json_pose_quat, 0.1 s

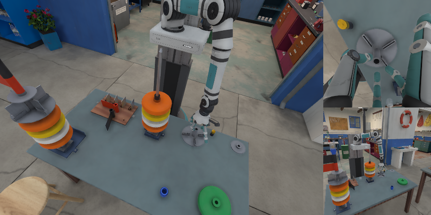R 369 345 112, 0 0 -100, 33 -94 0, 44, tips 0 -30 146, 113 -36 129, 17 24 146, -17 24 147, -111 -36 131. Base. Camera 1009 274 913, -65 -19 -74, -37 93 8
{"arm": {"position": [0.369, 0.345, 0.112], "rotation": [0.000, 0.986, 0.167, -0.002], "gripper": 0.044, "thumb": [0.000, -0.030, 0.146], "index": [0.113, -0.036, 0.129], "middle": [0.017, 0.024, 0.146], "ring": [-0.017, 0.024, 0.147], "little": [-0.111, -0.036, 0.131]}, "base": [0.000, 0.000, 0.000]}

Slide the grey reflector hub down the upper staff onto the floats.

{"arm": {"position": [0.368, 0.346, 0.092], "rotation": [-0.003, 0.987, 0.162, 0.003], "thumb": [0.000, -0.031, 0.146], "middle": [0.018, 0.025, 0.146], "ring": [-0.018, 0.024, 0.147], "little": [-0.113, -0.037, 0.129]}}
